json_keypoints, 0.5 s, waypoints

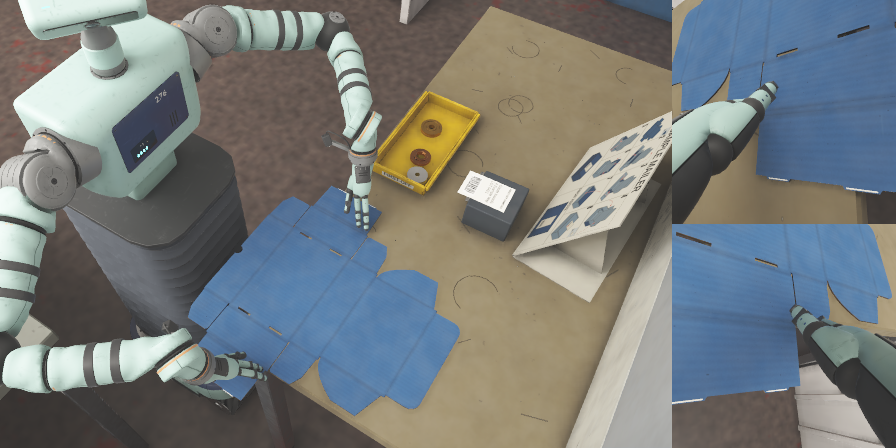R 417 -297 935, -21 -20 -96, 69 66 -29, 25, tips 47 87 62, 22 121 81, 4 128 86. L 419 238 937, -20 22 -95, -62 73 30, 23, tips 46 -87 62, 22 -119 84, 5 -127 87. Base. Camera 816 -519 2063, -29 48 -83, 85 52 0
{"right": {"points": [442.6, -273.9, 1050.2, 402.0, -312.2, 941.7, 432.9, -282.5, 928.9], "thumb": [46.8, 87.2, 62.2], "index": [22.3, 120.6, 81.0], "middle": [3.8, 128.4, 85.6]}, "left": {"points": [442.9, 211.6, 1051.3, 406.0, 254.1, 943.2, 432.7, 222.8, 930.3], "thumb": [46.5, -87.2, 62.5], "index": [22.0, -118.9, 83.7], "middle": [5.4, -127.0, 87.5]}, "base": [0.0, 0.0, 0.000]}

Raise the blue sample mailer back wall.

{"right": {"points": [478.9, -310.4, 1035.2, 466.6, -321.9, 914.4, 495.3, -289.3, 916.2], "thumb": [46.9, 87.1, 62.2], "index": [22.2, 120.0, 81.7], "middle": [3.8, 127.7, 86.0]}, "left": {"points": [343.5, 178.0, 1066.1, 325.0, 206.7, 948.9, 342.7, 166.5, 944.6], "thumb": [46.3, -87.3, 62.5], "index": [22.4, -121.3, 80.2], "middle": [4.4, -129.0, 85.5]}, "base": [-0.1, -0.8, 0.000]}
